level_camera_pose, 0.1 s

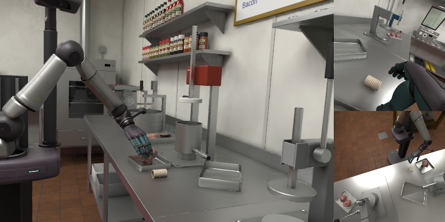R -78 309 1167, 36 93 -3, 42 -20 -88, 83, tips 15 -2 125, 21 96 125, 4 96 125, -12 97 122, -28 97 106. Camera 1293, 1 11 99, 100 -5 0
R480577542536593497542480412083t500500500i500500500m500500500r500500500l500500500

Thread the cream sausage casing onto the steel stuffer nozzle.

R481577542536593497542480412082i500498500m500499500r500499500l501494503
